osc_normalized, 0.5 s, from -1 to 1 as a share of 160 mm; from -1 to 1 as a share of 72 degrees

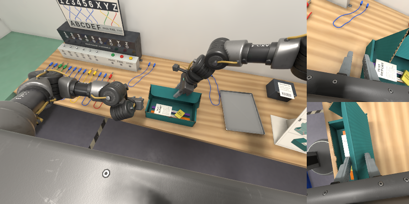R 544 -22 182, 2 37 -93, 100 1 2, 33. L 493 180 136, 74 -2 -67, 4 -100 7, 25. Base. Camera 117 16 743, 52 10 -85, 20 -98 0

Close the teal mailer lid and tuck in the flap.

[-0.059, 0.002, -0.038, 0.001, -0.076, 0.000, 0.41, 0.145, 0.195, -0.002, -0.156, -0.033, 0.156, 0.54, 0.000, 0.000, 0.000]
